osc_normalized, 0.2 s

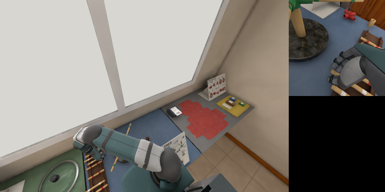R 429 308 55, 30 -31 -90, -95 -12 -28, 18, tips 16 30 124, 24 64 125, 6 64 125. Base. Camera 14 134 966, 65 -35 -67, -48 -88 0

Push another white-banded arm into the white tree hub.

[0.220, -0.023, -0.009, -0.011, 0.068, -0.015, 0.62, 0.000, 0.000, 0.000, 0.000, 0.000, 0.000, 0.000, 0.000, 0.000, 0.000, 0.000, 0.000]
